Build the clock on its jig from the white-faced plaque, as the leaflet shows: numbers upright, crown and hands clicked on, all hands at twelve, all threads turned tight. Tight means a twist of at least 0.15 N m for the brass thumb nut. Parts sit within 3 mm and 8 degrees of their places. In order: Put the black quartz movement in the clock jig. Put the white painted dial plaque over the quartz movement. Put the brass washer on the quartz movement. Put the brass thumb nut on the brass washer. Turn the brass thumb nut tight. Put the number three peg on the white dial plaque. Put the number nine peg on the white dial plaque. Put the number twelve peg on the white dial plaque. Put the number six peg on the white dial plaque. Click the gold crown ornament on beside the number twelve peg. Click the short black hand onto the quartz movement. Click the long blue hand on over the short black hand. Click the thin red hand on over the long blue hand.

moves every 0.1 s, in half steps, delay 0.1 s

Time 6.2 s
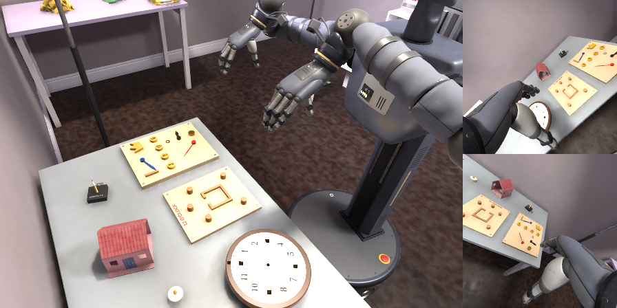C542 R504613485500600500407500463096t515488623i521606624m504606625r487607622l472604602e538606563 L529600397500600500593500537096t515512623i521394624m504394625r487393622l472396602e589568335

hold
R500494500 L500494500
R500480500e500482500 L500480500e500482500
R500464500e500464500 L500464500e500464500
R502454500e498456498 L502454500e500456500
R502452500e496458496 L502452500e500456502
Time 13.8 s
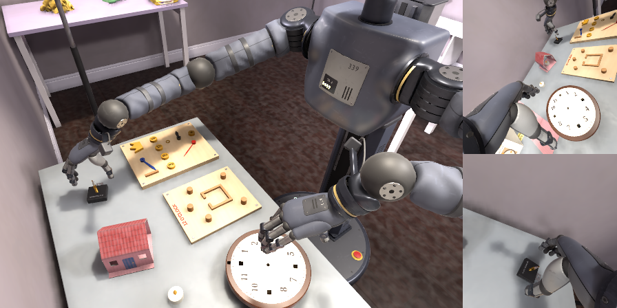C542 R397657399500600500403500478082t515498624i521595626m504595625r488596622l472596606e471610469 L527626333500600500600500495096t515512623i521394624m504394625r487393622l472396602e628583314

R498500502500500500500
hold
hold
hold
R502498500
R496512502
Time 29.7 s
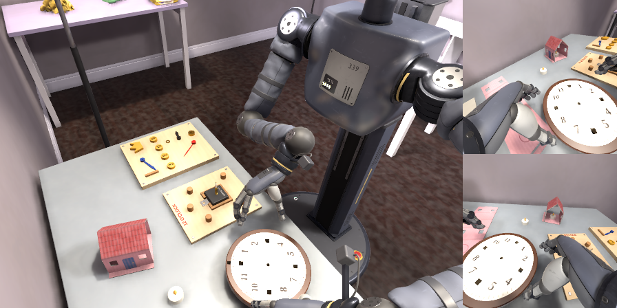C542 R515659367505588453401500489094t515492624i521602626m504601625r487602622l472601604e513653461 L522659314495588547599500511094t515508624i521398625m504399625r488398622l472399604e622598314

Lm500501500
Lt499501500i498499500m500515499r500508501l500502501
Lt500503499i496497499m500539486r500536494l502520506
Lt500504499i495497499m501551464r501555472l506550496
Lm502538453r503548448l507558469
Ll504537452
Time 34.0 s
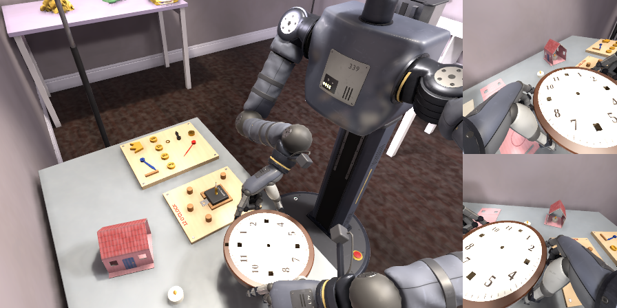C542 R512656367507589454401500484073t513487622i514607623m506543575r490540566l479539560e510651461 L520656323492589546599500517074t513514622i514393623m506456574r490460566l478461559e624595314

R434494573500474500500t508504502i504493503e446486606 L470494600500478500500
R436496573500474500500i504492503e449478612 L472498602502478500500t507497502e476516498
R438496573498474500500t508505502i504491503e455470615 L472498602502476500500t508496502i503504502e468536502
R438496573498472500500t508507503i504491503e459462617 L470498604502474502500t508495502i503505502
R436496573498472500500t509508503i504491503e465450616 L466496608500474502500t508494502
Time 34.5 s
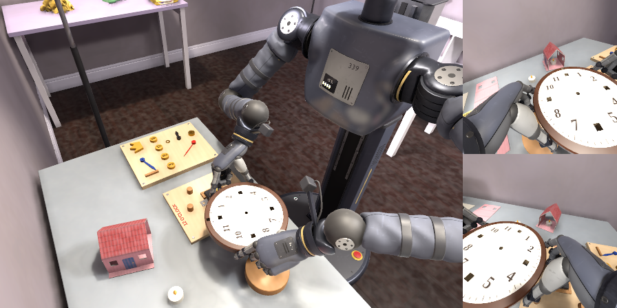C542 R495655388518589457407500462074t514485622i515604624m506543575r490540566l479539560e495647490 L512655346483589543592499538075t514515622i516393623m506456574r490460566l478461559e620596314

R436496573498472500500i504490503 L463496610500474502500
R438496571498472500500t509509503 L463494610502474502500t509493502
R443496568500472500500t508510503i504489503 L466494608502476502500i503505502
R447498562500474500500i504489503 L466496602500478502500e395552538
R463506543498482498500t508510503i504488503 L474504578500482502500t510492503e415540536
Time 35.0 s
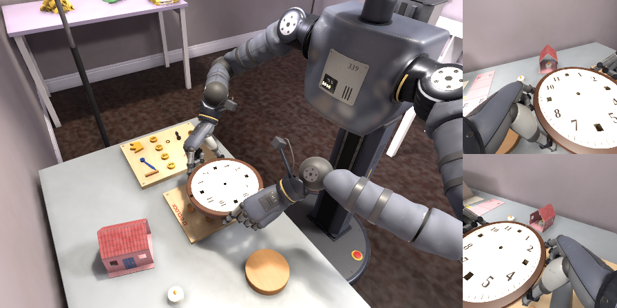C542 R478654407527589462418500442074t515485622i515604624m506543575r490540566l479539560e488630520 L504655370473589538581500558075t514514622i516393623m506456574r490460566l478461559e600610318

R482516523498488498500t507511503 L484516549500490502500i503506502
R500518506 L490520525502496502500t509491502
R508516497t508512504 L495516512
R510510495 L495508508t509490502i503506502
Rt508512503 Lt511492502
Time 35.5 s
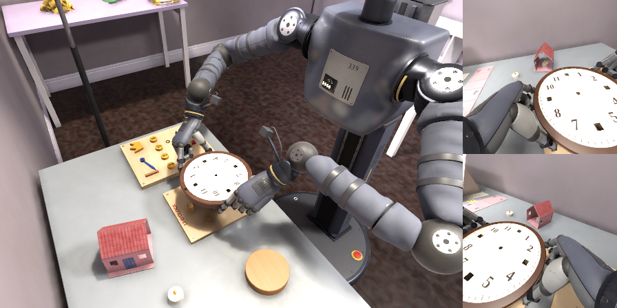C542 R469658416531589466426500433073t515486622i516603624m506543575r490540566l479539560e488624528 L500658383469588535574500567074t515514622i515394623m506456574r490460566l478461559e589618323

L495498510500500500500t511495501i503508502
Rt508512503 L495496508t511497500i503510503
Rt508511503 Lt510497500i503511503
Rt508510503 Li503513504
Rt508509502 Lt506496501i503515504
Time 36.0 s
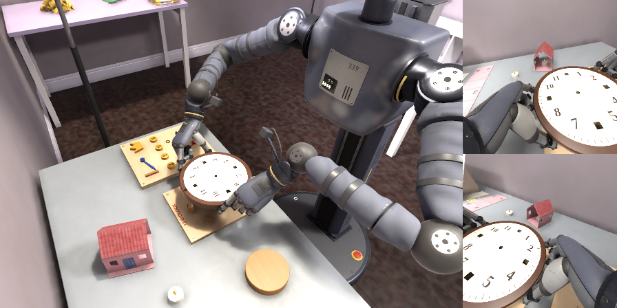C542 R469659416531589466426500433072t515487622i516604624m506543575r490540566l479539560e489624528 L500659383469589535574500567073t516512622i515393623m506456574r490460566l478461559e589618323

Rt508508502i503488503
Rt508508502 Lt501492502
Rt508506501 Lt503492502i503511503
Rt507505501
Rt507505501 Lt504492502
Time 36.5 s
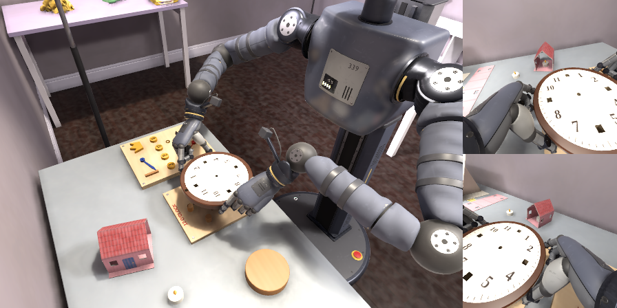C542 R470659416531589466426501433072t516486622i516602624m506543575r490540566l479539560e489624528 L500659382469589534574500568074t513516620i515397624m506456574r490460566l478461559e589618324

Lt504492503i504512504
Rt506505501 Li504512503
Rt505505501 Li504512503
Rt504505501 Lt507493503
Rt504505501 Lt507493502
Li505510502
hold
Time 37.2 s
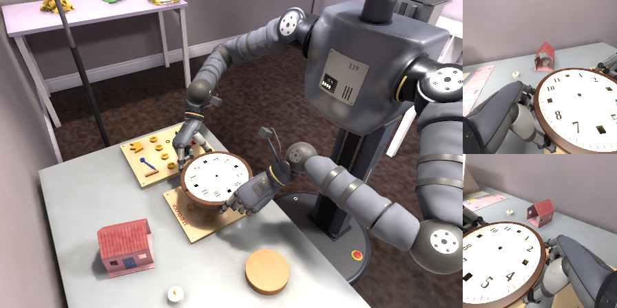C542 R470659416531589466426500433070t514488622i516602625m506543575r490540566l479539560e489624528 L500659382469589534573500568073t513515621i515399625m506456574r490460566l478461559e589618324

Lt505493503i505510503
hold
Li504510503
hold
Lt505493502
Lt501492502i505510502
Ri502490502 Lt505493502
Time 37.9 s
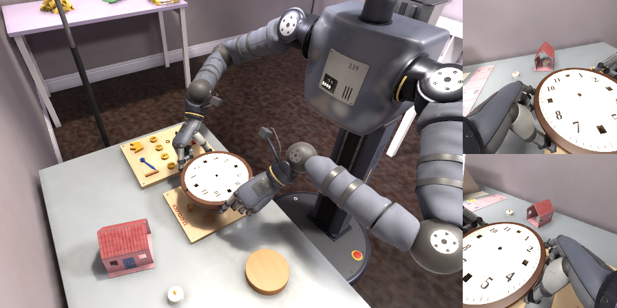C542 R469659416531589466426500433069t513489622i516601625m506543575r490540566l479539560e489624528 L500659382469589534573500568073t513515621i515399625m506456574r490460566l478461559e589618324

hold
R508498495498500500500 L495498510500504502500i505510503
R508500495498500502500 Lt506494502i504509502
R508500495498500502500 L495500508500504504500
R509502493496500502500 L495502508500504504500i504509502
R509504493 L495504508500504502500t506494502i504510502
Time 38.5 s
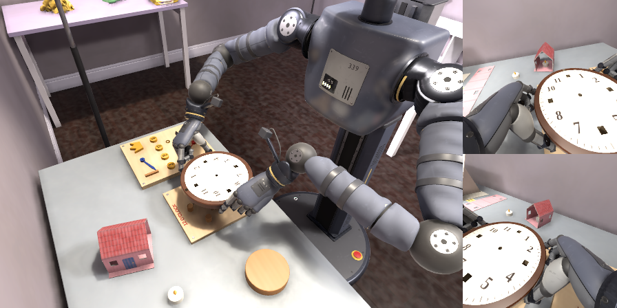C542 R469659416530589465425499434068t513488622i515600625m506543575r490540566l479539560e489624529 L500659382468588534574501568071t513514621i516400625m506456574r490460566l478461559e589618324

R508510495i503491503 L495510510500504502500i504508502
R508518495 L495518510
R509522493i504491503 L497522510
R511524493 L497522510
R510528495 L497526508t503496501
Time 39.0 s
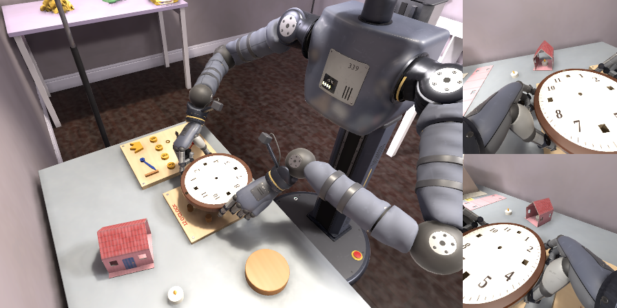C542 R469663416529589464425498434066t515490623i515598626m506543575r490540566l479539560e490626529 L499664382467588533574502567068t515512621i516401625m506456574r490460566l478461559e590621325

R508528495i504495501 L499528508t498497501i503507502
R508528495i503499500 L499526508t496502501e498506504
R506526498i501502499 L500526504t498504501i501503501
R502526500i500506499 L498524502i501501501
R502520500i500507498 L500520502t502502500
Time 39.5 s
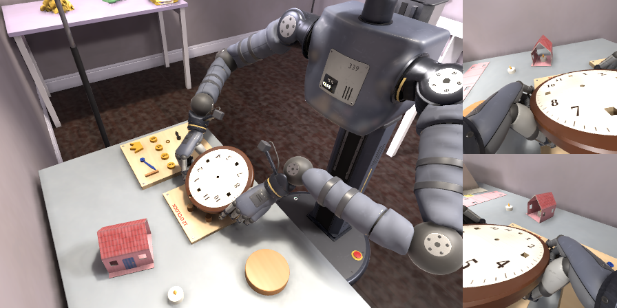C542 R470671416530588464425498434062t519492623i518594627m506543575r490540566l479539560e492629528 L499671383467588534575502566064t514511623i519407627m506456574r490460566l478461559e591623326

R502518502i499505499 L502516500i500499500
R500510504i499501499 L504510498i500498499
R493502508i498499500 L507502492i499496498
R489498513t497497500i498500499 L511498489i499494498
R485498515t496496500i498503499 L513498485t499500500i498491497
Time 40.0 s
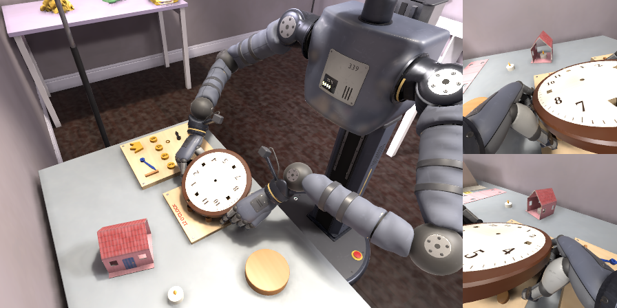C542 R469674416530588464425498434066t519492623i517601625m506543575r490540566l479539560e493629529 L500674382467588534575502566066t516513623i518406627m506456574r490460566l478461559e593625326

R487500515i499504499 L513500485i498489496
R491500511 L509500489
R496500506 L504500494
hold
hold
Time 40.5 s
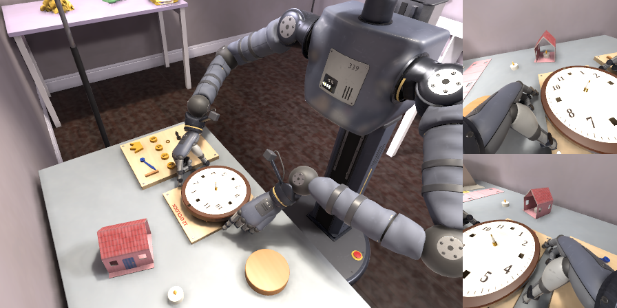C542 R467674420530588464425498434072t515488623i515605624m506543575r490540566l479539560e493627531 L503674379467588534575502566070t515513623i516399625m506456574r490460566l478461559e596623325

hold
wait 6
R500488500t500502501i500494502 L500488500t500495502i499500500
R500472500t500510502i500484501 L500472500
R498450504502498502500t500512501i500484498 L500450498e493472485
R493436513502490504500t500513501i500489495 L502434494498504500500
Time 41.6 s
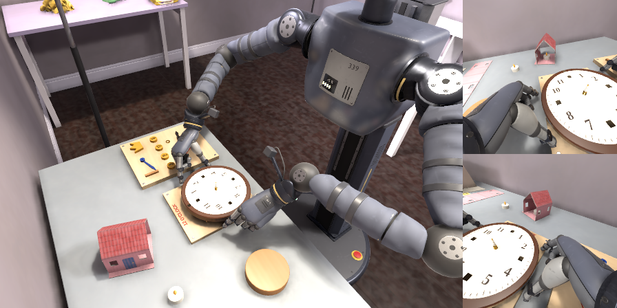C542 R467671420529588464425498434065t515490624i515598626m506543575r490540566l479539560e492626531 L502671379467588534575502566067t515509624i515399625m506456574r490460566l478461559e596622324

R475450540505472512500i501489484 L510434479494514502500
R457474567508454521500i501489485 L517444463490526501500
R446488580510444525500t500501497i501491489 L522450448486536501500
R444494582510442527500t500505493i501491497 L527452440484544501500
R445500584510440527500t500510485i501494499 L529452434482546503500
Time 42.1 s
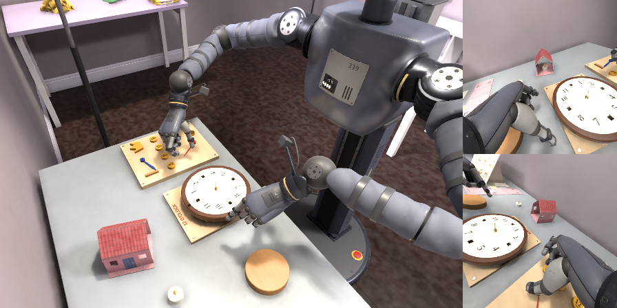C542 R456661436524595480455493411039t516505624i516575608m506543575r490540566l479539560e488611538 L507654370474591532588508547065t515508624i515399625m506456574r490460566l478461559e603608317

R443504588512436529500t500511484i500495500 L531448430480548502500e567414483
R443514590512434529500t500509488i500497500 L531448430480550502500e563410489
R447532584510440527500t501509495 L527450434482546503500
R459542567508452523500t501508499 L522458448486538503500
R477538538505470514500t500500499i500497499m500500499r500501499l500500499 L514476469492524501500
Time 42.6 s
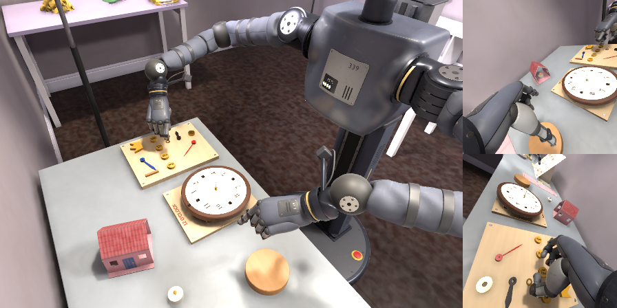C542 R440666460505600498511497401020t516521607i517568608m506543575r490540566l479539560e488608539 L515640351484596525599516504065t515508624i515399625m506456574r490460566l478461559e620586313

R491526515504488506500t500496500i500501500r500501500 L507492488
R498514504t500501500i500500499 L502498498
Rt501505499i501496499m500500499r500500499 L500500500500502500500
Rt500502500i500500501m500500501r500499500l501500501
Rt500501499i500500501m500500501
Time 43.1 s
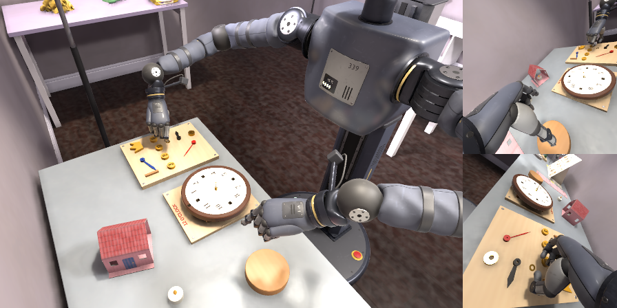C542 R438670463500600500520500402015t517524606i518565607m506543573r490540566l478539559e488610538 L516638348485596523599516496065t515508624i515399625m506456574r490460566l478461559e623584313

R500506502t500502501i499503501r500500501 L500502502500502500500
R500524502t500502500 L500508506498508500500
R500538502500498500500 L497520512494518500500
R500536502 L490540521488536497500
R500526502t501505500i501495500 L486554527482550497500
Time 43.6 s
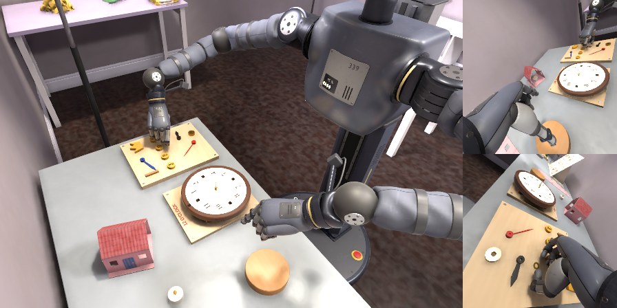C542 R438676463500600500521500402015t517526606i517568608m506543575r490540567l479539560e488612537 L516641350488597522598516485065t515508624i515399625m506456574r490460566l478461559e622585313

R500514500 L485560533480558498500e434520499
R500506500i501495500 L487562535480562498500e434522501
Rt500502500i500495500 L487564535480562498500e431526505
L485562535482558499500e431528509
Rt500502500i500496501 L483560535484548499500
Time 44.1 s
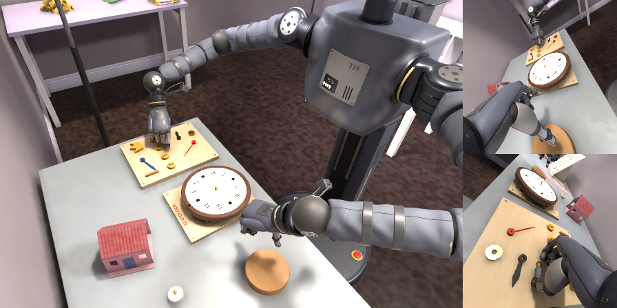C542 R438678463500600500521500402007t518531606i518562607m506543575r490540567l479539560e488613536 L513657358498600509578507438065t515508624i515399625m506456574r490460566l478461559e604591313

Rt500503500i500496501 L486554531488536499500
Rt500503500i500496501 L488538523494520500500
Rt500503500i500495500 L489524517
Rt500500499i500499499m500500499r500500499l500500499 L487510517498500502500
Rt501503498i501497498m500500497r500500497l500500498 L486502519
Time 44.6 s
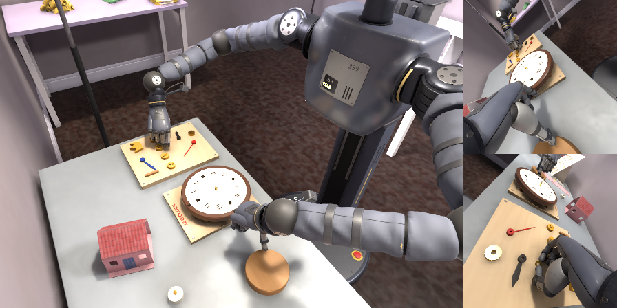C542 R438678463500600500521500402003t517533607i518558608m506543574r490540566l479539560e488614536 L509670365500600500557500418065t515508624i515399625m506456574r490460566l478461559e591597316

Rl500500497 L489498515500500500500
Rm500500497r500500497 L491500507500502500500
Ri500496499m500500497r500500497l501500497 L488500499500508500500i501495499
R502502502m500500497r500500497 L483500493500514500500i501493498
R502498502t500503498m500500497r500500497l501501498 L479500492500514500500i500492498
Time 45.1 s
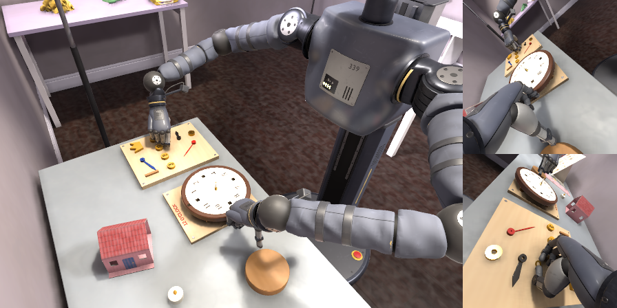C542 R438678463500600500521500402003t518533606i518558607m507543570r490540562l479539556e488614536 L506670367500600500554500416062t515507625i515404627m506456574r490460566l478461559e587598317

R500490502m500500497r500500497l500501498 L483500493500512500500i500491497
R500478500 L495498492500508500500i499490497
R509458489500496500500m500501498r500501498l500501498 L505500486i499489497
R527426464500488500500t500502499i501497498m500501498l500501499 L512500479i499490497e517492493
R545408435500480500500t500501499m500501500r499502500 L516494471502494500500
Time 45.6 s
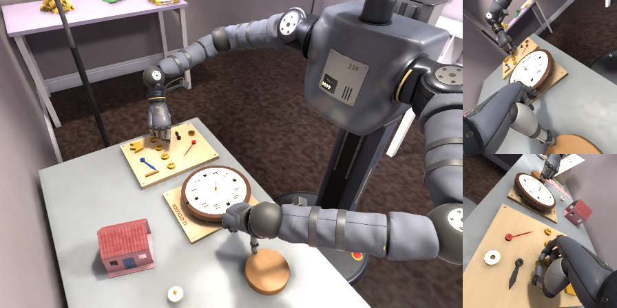C542 R440671461500600500523500403003t518533606i518558608m507544566r491540558l479541553e488611537 L505670363500600500547500412066t515507624i515397624m506456574r490460566l478461559e585600318

R565418409500474500500m500500501r499501501l500500501 L518482471504484500500i500501500
R577444392500468500500m500500502r500500502l500499502 L518470473508472501500i500505502
R579474388500466500500e468532427 L518452475514456501500i500505502
R579494390500466500500e468534415 L520440475516444501500
R581500390500466498500e473536406 L522434476518440499500
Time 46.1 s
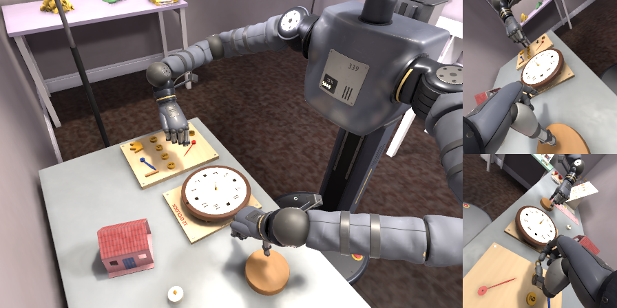C542 R459655435499600501549501413003t518533606i519558608m507544567r490541560l478540554e481614526 L509661356498600507569506428066t515507624i515398625m506456574r490460566l478461559e597595314

R581500390498466498500 L524432476518438499500
R579500388498466500500 L522434474518438501500
R574500395500468500500 L522438476518440501500
R563500413500472500500 L520442479518446501500
R547504435498480500500 L515454485514458499500e540478503
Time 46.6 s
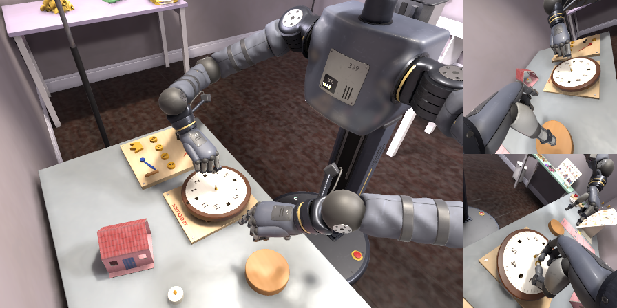C542 R480656405500600501574500433003t518533606i519558608m507544567r490541560l478540555e475623496 L515643350489597520597515479065t515507624i515399625m506456574r490460566l478461559e617586312

R525512468498490500500 L509474493508476499500e522484502
R507516492t499502499 L502490498502490498500
R500514500r500501499 L500496500500496500500
R498510500500500500500t500502499l500501499
R500506500m500500499
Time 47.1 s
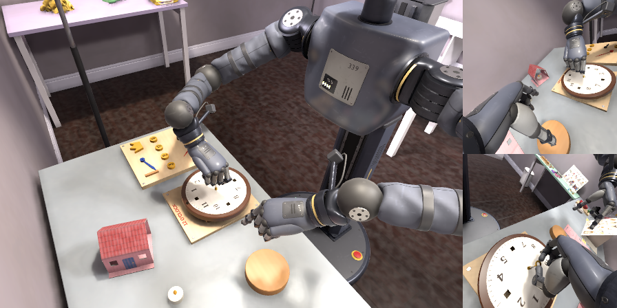C542 R485659399500600500578500438003t517533606i519558608m507544567r490542560l478540555e476625487 L517638348485596523599516496065t515507624i515399625m506456574r490460566l478461559e623582313

hold
hold
hold
hold
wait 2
R496504498
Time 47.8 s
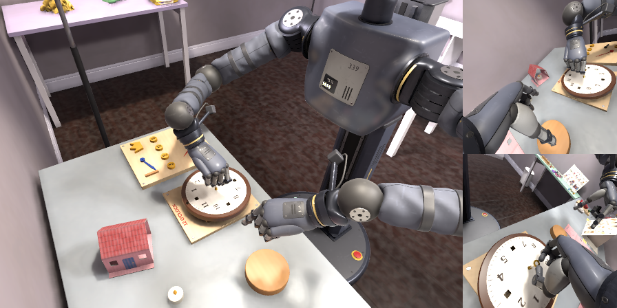C542 R485659399500600500578500438003t518533606i519558607m507544566r490542559l478541554e476625487 L517638348485596523599516496065t515507624i515399625m506456574r490460566l478461559e623583313

R494508496
R496512496
R498518500
R500522500
R500524500 L500500502
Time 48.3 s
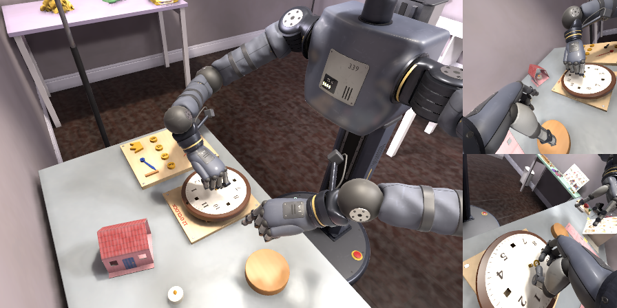C542 R484663398500600500578500438003t518533606i519558607m507544566r490542559l478541554e477626486 L517638348485596523599516496065t515507624i515399625m506456574r490460566l478461559e623583313

R502526500
R500524500i500498499
R500520500t500501500i500499500
R500516500t500499500i500501500
Rt500497500i500502500
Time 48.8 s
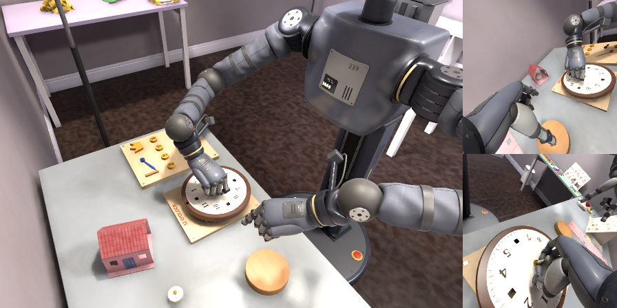C542 R484669398500600500578500438002t518534606i519558607m507544566r490542559l478541554e478629486 L517638348485596523599516496065t515507624i515399625m506456574r490460566l478461559e623583313

Rt500492500i499509500m500499503r500500502l500499502
Ri498511501m500499505l501498503
Ri499508500m500500506
R500496502t499497500i499504500m500500505r500500502l501499504 L500500500
R500476504t499495500i499505500l500500502 L498506502498506500500
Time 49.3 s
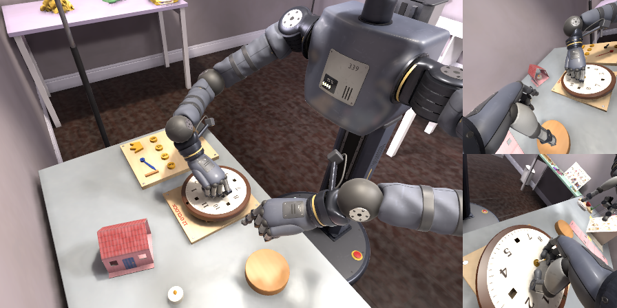C542 R484669398500600500578500438015t518526606i517568608m507543571r490542561l479539556e478629486 L517638348485596523599516496065t515507624i515399625m506456574r490460566l478461559e623583313

R497454508500498500500r499500502l500500502 L495514508496514500500
R489446533500490500500r499500502l500500501 L491530515490532499500
R479450567500482500500 L486546523486548499500
R468468598500474500500e489470569 L484556529484556497500
R461490619500468500500r500499501e496470582 L482558531482558499500
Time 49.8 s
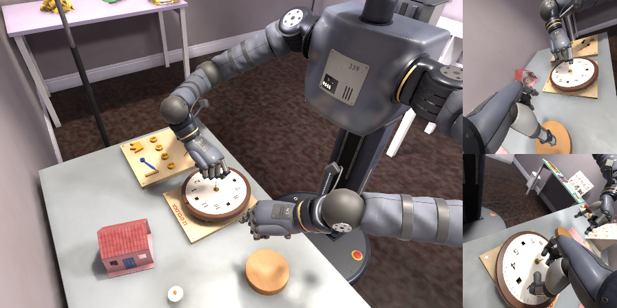C542 R481658408499600500584500446022t517521606i516573608m507543574r490542564l479539559e476624492 L515646352492598519594514468065t515507624i515399625m506456574r490460566l478461559e617585312

R458500629500466498500e501472584 L481558533480560500500
R460500631502466498500 L484558531480560500500
R460500629502466500500r500499501 L484560531482556499500
R458502629502466500500 L484558531486550499500
R458506629502466498500 L486548525490532499500
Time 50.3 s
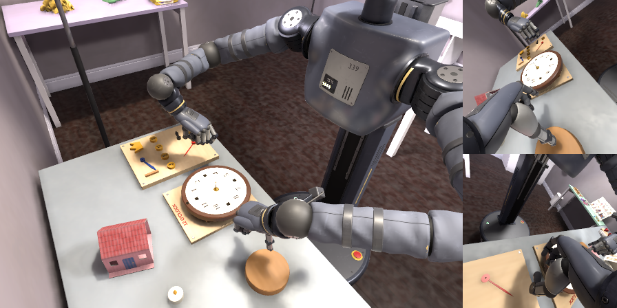C542 R469657443499600500597501475022t517521606i516573608m507543574r490540566l479539559e476616514 L510663360500600504563503422065t515507624i515399625m506456574r490460566l478461559e597593314

R460516627502466498500 L488534519494514500500
R465542614500470500500 L491518517e479504506
R471564592500476500500 L491508517500502502500e482496505
R482556557502484500500 L489502517e484498505
R492536523 L489502515
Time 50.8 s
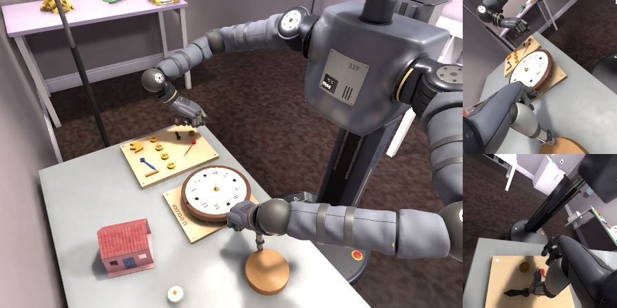C542 R460667473500600499600500501022t517521606i516573608m507543574r490540566l479539559e481610529 L507669365500600500553500415065t515507624i515399625m506456574r490460566l478461559e588597317

R500518504 L493500508
R500506500 L496500504i500494498
L496500502500502500500i500492498
L496498502500504500500i500491497
L496498500i500489497
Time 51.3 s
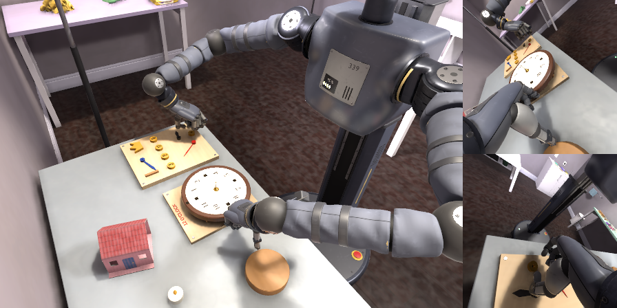C542 R459670474500600500600500503022t517521606i516573608m507543574r490540566l479539559e482611529 L506670366500600500552500415062t515508624i515405627m506456574r490460566l478461559e586597318

L498500498i499488496
L507500488i499488496
L514498479i499488496
L516492473502496500500
L518486469504488500500i500501500
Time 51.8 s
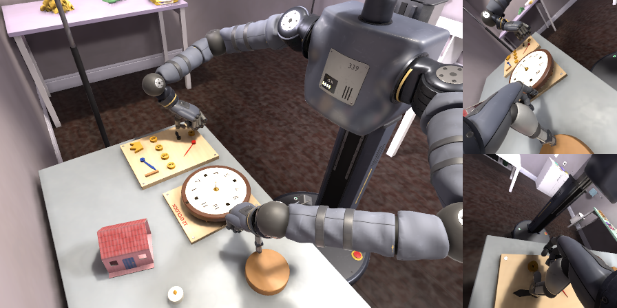C542 R459670474500600500600500503022t517521606i516573608m507543574r490540566l479539559e482611530 L507669363500600500552500414068t515508624i515394623m506456574r490460566l478461559e588597317

L518468471508472501500i500505502
L516450473512456501500i500505502
L518438473516446501500i500503501e565462485
L518432473518440501500
L518432473518440501500
